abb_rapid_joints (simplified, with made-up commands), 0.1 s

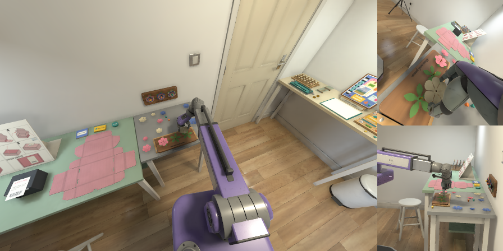R joints -1 84 113 36 -92 -103, 602 113 80, 0 1 -100, -22 98 1, 36, tips 14 6 122, 15 79 123, 7 35 85, -8 31 76, -18 32 69. Torso joints 641. Base. Camera 32 160 816, 63 -10 -77, -15 -99 0
MoveAbsJ [-0.5,84.1,113.3,36.5,-92.4,-103.3], v10, fine, tool0;
g_MoveTo 35.9;
Set_thumb [14.5,6.4,121.8];
Set_index [15.1,79.1,123.1];
Set_middle [6.5,35.5,84.6];
Set_ring [-8.5,30.9,76.1];
Set_little [-17.8,32.0,68.5];
Set_torso [641.5];
Set_base [0.0,0.0,0.0];

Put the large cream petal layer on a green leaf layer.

MoveAbsJ [-0.7,84.2,112.6,36.1,-92.4,-103.1], v30, fine, tool0;
g_MoveTo 34.1;
Set_thumb [14.6,7.1,122.0];
Set_index [15.0,77.8,123.1];
Set_middle [6.5,35.4,84.4];
Set_ring [-8.7,30.2,75.9];
Set_little [-17.1,32.2,69.0];
Set_base [-0.2,-0.2,0.0];
